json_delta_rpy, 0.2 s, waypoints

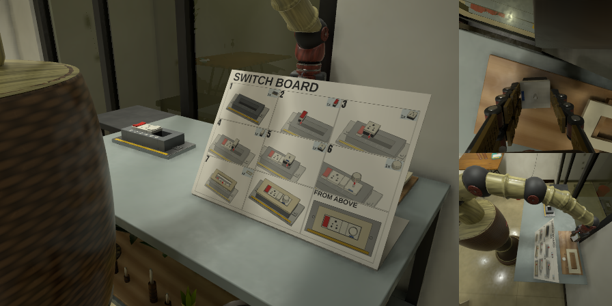R 794 -245 59, 0 0 -100, 8 -100 0, 45. Base. Camera -180 -470 399, 84 40 -37, 42 -91 0

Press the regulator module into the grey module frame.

{"arm": {"position": {"x": -7.8, "y": 33.8, "z": 55.7}, "rotation": {"roll": 0.3, "pitch": 0.0, "yaw": 6.8}, "grip": 0.26}, "base": {"forward": 0.1, "left": -0.8, "turn_left": 0.0}}
